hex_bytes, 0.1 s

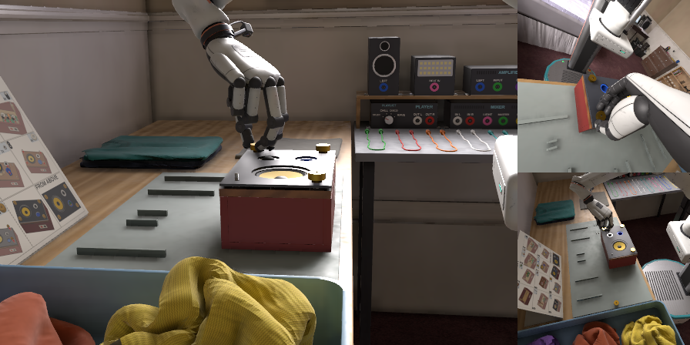R -7 209 1167, -1 100 -1, 71 0 -71, 22, tips 20 46 176, 34 89 178, 8 88 178, -15 61 79, -31 60 72. Base. Camera 347, 0 23 97, 100 2 0

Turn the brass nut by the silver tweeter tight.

7FA8038027F57FA578D45800800800800800800800800800800800800800800800800800800
